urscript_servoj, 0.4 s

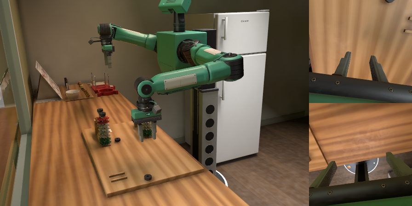R joints 107 32 -90 111 -73 94 -101, 493 -86 310, 0 0 -100, 0 -100 0, 110. L joints 60 87 -66 92 -91 85 -85, 477 636 120, -2 -1 -100, 100 0 -2, 42. Torso joints 686. Base. Camera 768 1620 580, -30 -91 -30, -94 33 -4
servoj([1.8746, 0.5644, -1.5640, 1.9387, -1.2713, 1.6351, -1.7564]) # right
rq_move(0) # right
servoj([1.0441, 1.5134, -1.1565, 1.6052, -1.5954, 1.4772, -1.4831]) # left
rq_move(158) # left
set_torso([0.686])
set_base([0.000, 0.000, 0.0000])

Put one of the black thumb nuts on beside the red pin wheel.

servoj([1.8776, 0.5643, -1.5619, 1.9364, -1.2673, 1.6383, -1.7578]) # right
servoj([1.1333, 1.4053, -1.2764, 1.2445, -1.5959, 1.4293, -1.7573]) # left
set_torso([0.683])
set_base([0.000, 0.000, -0.0003])
